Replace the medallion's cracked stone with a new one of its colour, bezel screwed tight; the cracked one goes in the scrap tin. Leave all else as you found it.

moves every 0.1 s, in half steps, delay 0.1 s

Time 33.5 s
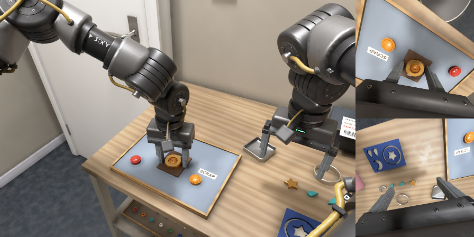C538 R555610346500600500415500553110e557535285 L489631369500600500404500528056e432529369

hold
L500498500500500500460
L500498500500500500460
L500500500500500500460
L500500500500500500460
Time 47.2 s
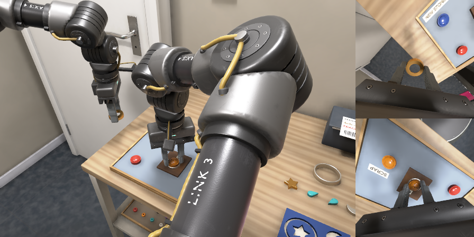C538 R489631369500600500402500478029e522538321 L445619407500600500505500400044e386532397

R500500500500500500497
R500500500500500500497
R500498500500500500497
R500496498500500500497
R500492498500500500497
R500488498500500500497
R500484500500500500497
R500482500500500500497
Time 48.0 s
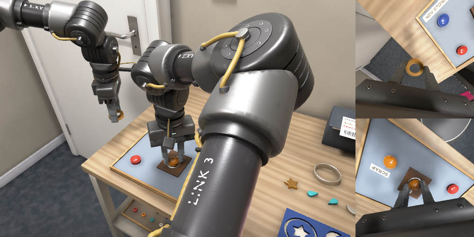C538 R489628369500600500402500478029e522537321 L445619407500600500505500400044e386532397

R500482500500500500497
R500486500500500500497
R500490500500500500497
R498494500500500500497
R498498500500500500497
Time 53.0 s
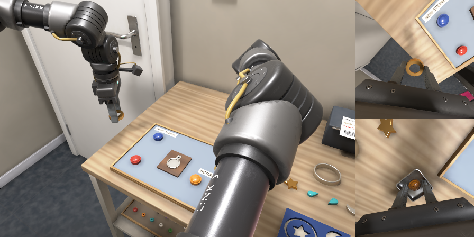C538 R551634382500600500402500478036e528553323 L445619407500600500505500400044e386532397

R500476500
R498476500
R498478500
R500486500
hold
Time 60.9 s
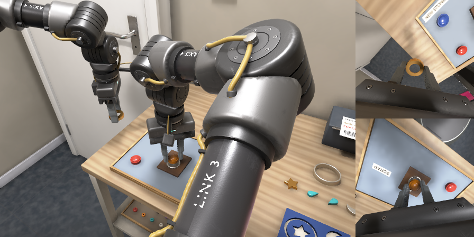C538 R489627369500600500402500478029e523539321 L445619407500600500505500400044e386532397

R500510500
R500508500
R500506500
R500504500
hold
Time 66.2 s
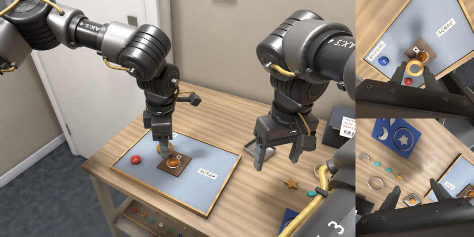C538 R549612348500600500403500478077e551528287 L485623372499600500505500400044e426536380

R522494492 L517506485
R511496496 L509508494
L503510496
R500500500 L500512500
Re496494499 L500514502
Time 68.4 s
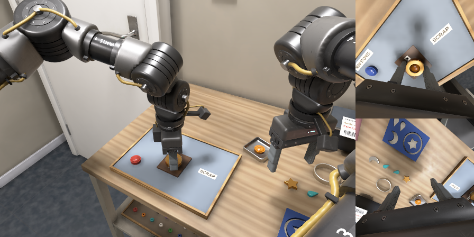C538 R555610346500600500403500478080e552527285 L489631369500600500505500400044e431541378

hold
hold
L500500500
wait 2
L500502500
hold
L500502500
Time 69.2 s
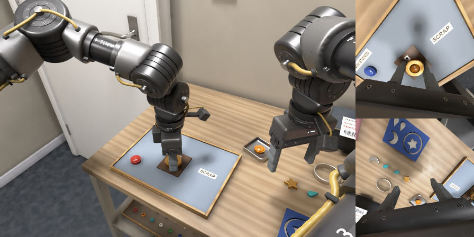C538 R555610346500600500403500478080e552527285 L489631369500600500505500400044e431542379

L500504500500504500500
L500504500500528500500
L500504500500554500500
L500504500500566500500
L500504500500570500500
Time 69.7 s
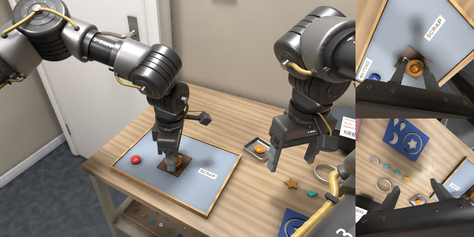C538 R555610346500600500403500478080e552527285 L489631369500600500472500404044e431540378

L500502500500568500500
L500502500500568500500
L500502500500570500500e503480486
L500502500500568500500
L500502500500568500500
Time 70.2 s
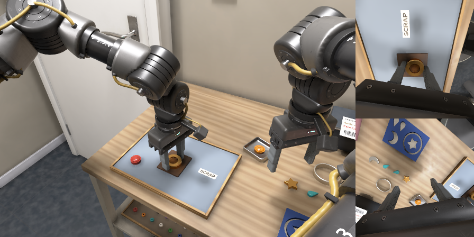C538 R555610345500600500403500478080e552527285 L489631369500600500420500440044e431535375

L500502500500568500500
L500502500500568500500
L500502500500568500500
L500502500500566500500
L500502500500566500500
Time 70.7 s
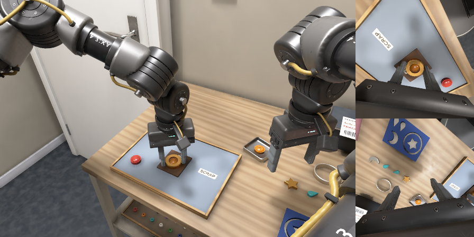C538 R555610346500600500403500478080e552527285 L489631369500600500400500493044e432532372

L500502500500568500500
L500502500500564500500
L500502500500544500500
L500502500500522500500
L500502500500508500500
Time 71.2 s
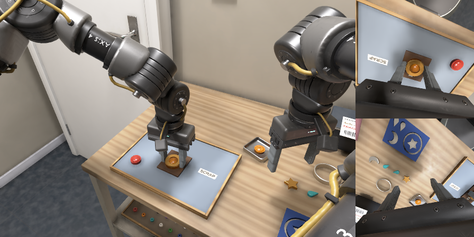C538 R555610346500600500403500478080e552527285 L489631369500600500410500544044e433529369

hold
L500502500500500500500
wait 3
L500502500500498500514
L500502500500498500512
hold
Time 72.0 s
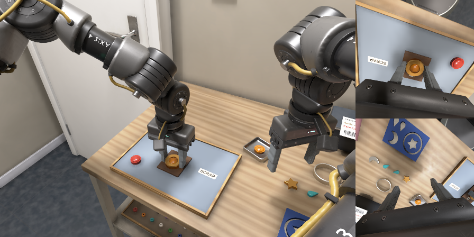C538 R555610346500600500403500478080e552527285 L489631369500600500411500546045e433528369

hold
L500498500500494500500
L500498500500470500500
L500498500500444500500
L500498500500420500500
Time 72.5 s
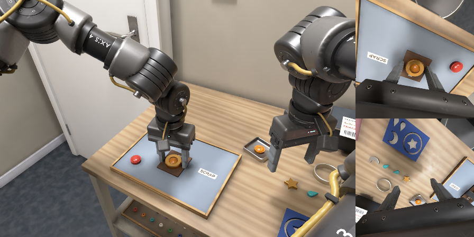C538 R555610346500600500403500478080e552527285 L489631369500600500403500525056e433530370

L498500500500406500500
L498500500500402500500
L500500500500398500500
L502498500500400500500
L500500500500400500500
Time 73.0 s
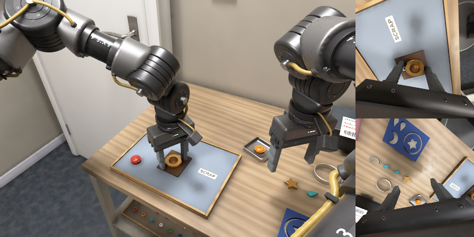C538 R555610346500600500403500478080e552527285 L489631369500600500421500438056e431536375

L500500500500398500500
L500500498500400500500e498518512
L500500498500400500500
L500500500500400500500
L500500500500400500500e501518508
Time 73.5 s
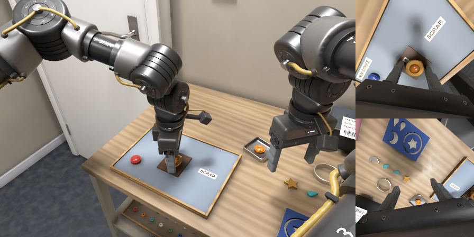C538 R555610346500600500403500478080e552527285 L489631369500600500496500400056e431540378

L500500500500400500500e502504500
L500500500500400500500e502500498
L498500498500398500500e500496498
L498500500500400500500
L498500500500398500500e500500500
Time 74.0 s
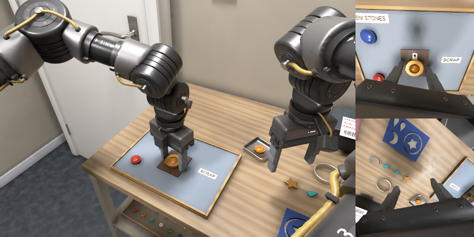C538 R555610346500600500403500478080e552527285 L489631369500600500579500439056e431542379

L500502500500400500500
L500500500500400500500e503496496
L500500500500398500500
L498498500500400500500e500496498
L498500500500398500500
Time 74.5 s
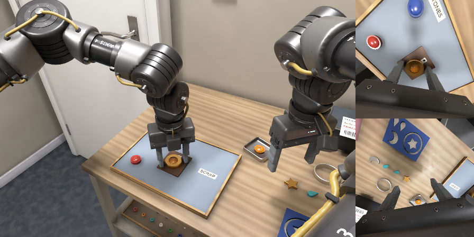C538 R555610346500600500403500478080e552527285 L489631369500600500596500529056e431543379

L500500500500400500500e502500498
L500500500498400500500e502498498
L500498500500400500500e500496498
L500500498500398500500e502502498
L500500498500400500500e500498498
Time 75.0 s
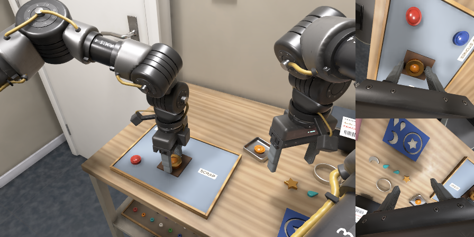C538 R555610346500600500403500478080e552527285 L489631369500600500522500598056e431543379

L500500500500400500500e500500500
L500500500500398500500e500500500
L500500500498398500500
L500500500500406500500e499516508
L498500502500442500500
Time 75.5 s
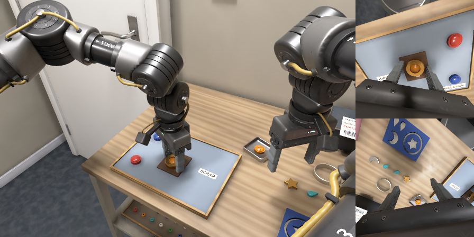C538 R555610346500600500403500478080e552527285 L489631369500600500435500576056e431545380

L498500500500480500500
hold
hold
L500500500500500500460
L500500500500500500460
L500500500500500500460
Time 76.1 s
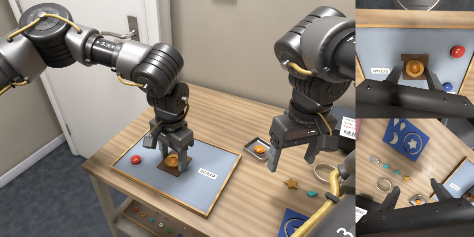C538 R555610346500600500403500478080e552527285 L489631369500600500428500569055e431545380

hold
L500498500500502500490
L500498500500502500490
L500500500500500500490
hold
hold
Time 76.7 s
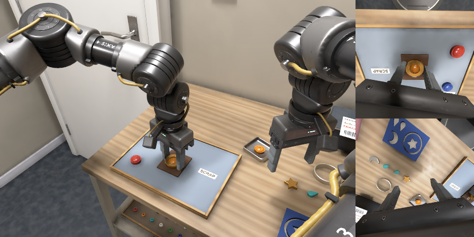C538 R555610346500600500403500478080e552527285 L489631369500600500428500570045e431545380

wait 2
L500500500500520500500
L500500500500542500500
L500500500500564500500e499482492
L500500500500580500500
L500500500500588500500
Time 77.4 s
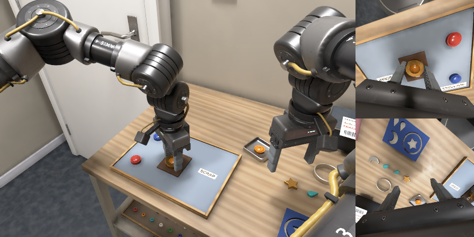C538 R555610346500600500403500478080e552527285 L489631369500600500459500591045e431543379

L502500500500588500500
L502500500500588500500e500476488
L500500500500588500500
L500500500500590500500
L502500500500590500500
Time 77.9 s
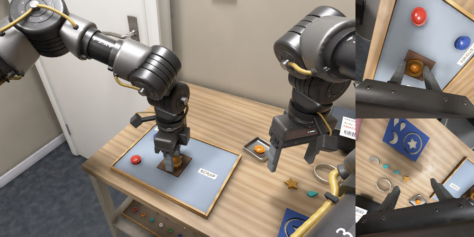C538 R555610346500600500403500478080e552527285 L489631369500600500540500592045e432538376

L502500500500588500500e503478484
L502502500500590500500
L500502500500590500500
L500502500498590500500
L500500500500590500500e499492494
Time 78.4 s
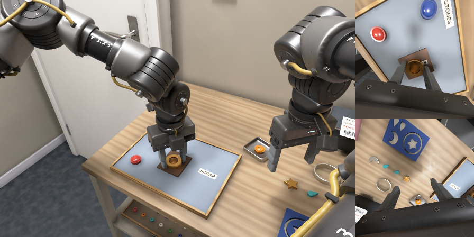C538 R555610346500600500403500478080e552527285 L489631369500600500598500522045e432532372

L500500500500588500500
L500500498500588500500e500498498
L500500498500588500500e499502504
L500500500500590500500e500502502
L500500500500590500500e499504504
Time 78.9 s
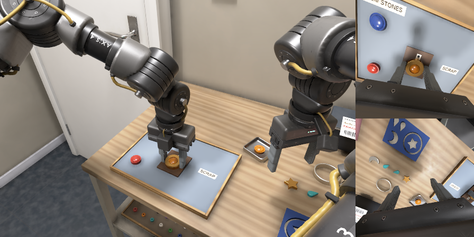C538 R555610346500600500403500478080e552527285 L489631369500600500586500449045e432531371

L500500500500590500500
L500502500500590500500e500500500
L500502500500590500500e497504504
L500502500500590500500e497504504
L500500500500588500500
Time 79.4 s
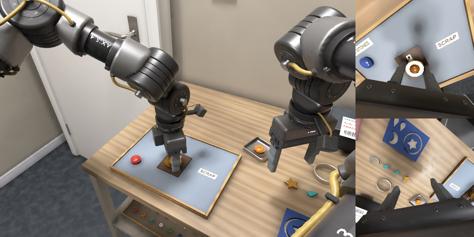C538 R555610346500600500403500478080e552527285 L489631369500600500518500402045e432532371

L500500502500588500500e500500500
L500500502500590500500
L500500502500590500500e500502502
L500500500500590500500
L500500500500590500500e500500502
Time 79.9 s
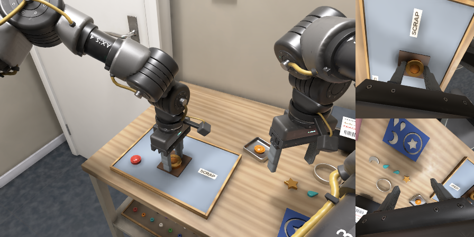C538 R555610345500600500403500478080e552527285 L489631369500600500439500421045e432531371

L500500500500590500500e499506506
L502500500500588500500
L500500500500590500500e500502500
L500500500500590500500
L500502500500590500500
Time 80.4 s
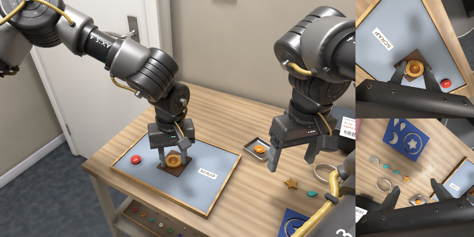C538 R555610346500600500403500478080e552527285 L489631369500600500400500502045e432531371

L500502500500586500500
L500502500500558500500
L500502500500528500500
L500502500500510500500
hold
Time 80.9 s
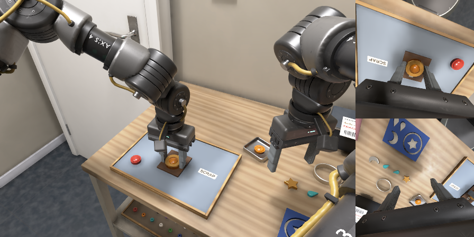C538 R555610346500600500403500478080e552527285 L489632369500600500411500545045e433529368

hold
L500500500
L500500500500500500514
L500500500500500500512
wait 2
L500500500500494500500
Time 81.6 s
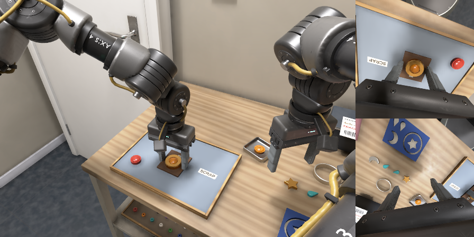C538 R555610346500600500403500478080e552527285 L489632369500600500411500546057e433528368

L500498500500470500500
L500496500500442500500
L500496502500420500500
L500498502500406500500
L500500500500400500500
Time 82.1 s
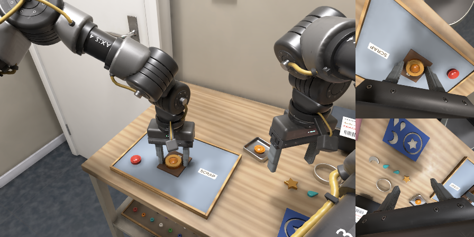C538 R555610346500600500403500478080e552527285 L489631369500600500400500509057e432530370

L500500498500400500500
L500500500500398500500
L500502500500398500500
L500502500500398500500
L500500500500400500500
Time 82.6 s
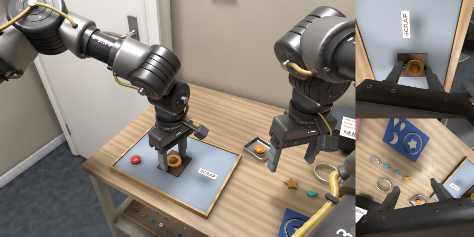C538 R555610346500600500403500478080e552527285 L489631369500600500436500423057e431537376

L500500500502400500500
L498500498502398500500
L498500498500398500500e501512506
L500500500500398500500e500502502
L500500500500400500500e500498498
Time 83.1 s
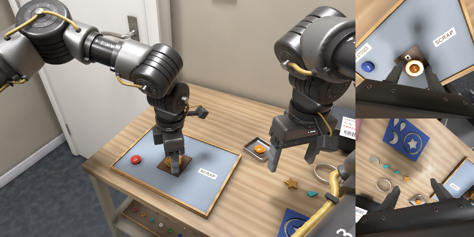C538 R555610346500600500403500478080e552527285 L489631369500600500526500403057e431543379

L500500498500398500500e500502500
L500500500500398500500e500500500
L500502500500400500500e500500500
L498500500500398500500e500496498
L498500500500398500500
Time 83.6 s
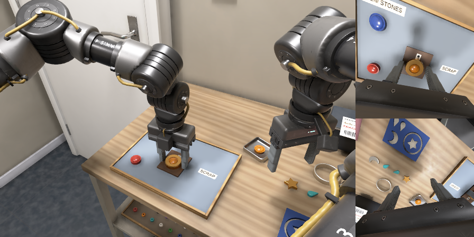C538 R555610346500600500403500478080e552527285 L489631369500600500594500465057e431543379

L498498500500398500500e500498500
L500500500500398500500
L500498500500400500500e501494496
L500500500500400500500
L500498500500398500500e500496498
